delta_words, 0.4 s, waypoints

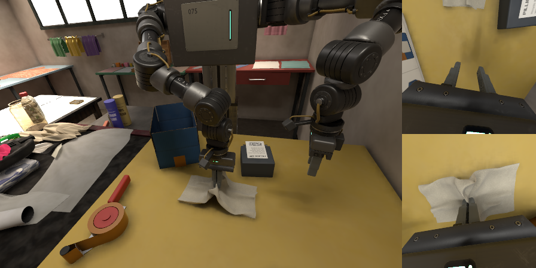R 15 500 450, -4 99 -14, -96 0 28, 3. L 287 395 400, 0 100 0, 45 0 90, 40. Base. Camera 1366, -4 54 84, 100 8 0

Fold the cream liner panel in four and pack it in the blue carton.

R left 1 up 24 tipaway 0 close 1 L right 0 B500500500
